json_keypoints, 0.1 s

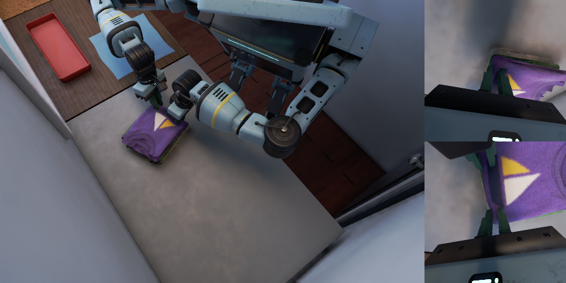R 373 -249 842, 12 24 -96, 99 -9 10, 13. L 385 -149 841, 7 -15 -99, 99 -10 9, 13. Base. Camera 833 185 1827, -39 -18 -90, -47 88 2
{"right": {"points": [358.6, -277.5, 957.3, 356.5, -247.7, 840.0, 389.2, -250.7, 843.3]}, "left": {"points": [376.4, -130.9, 958.9, 401.5, -150.8, 842.1, 369.0, -147.6, 839.2]}, "base": [0.0, 0.0, 0.000]}

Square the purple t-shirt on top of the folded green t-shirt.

{"right": {"points": [360.6, -278.2, 954.4, 359.0, -248.2, 837.2, 388.7, -250.9, 840.0]}, "left": {"points": [379.2, -131.9, 957.0, 402.0, -151.3, 839.9, 372.5, -148.4, 837.4]}}
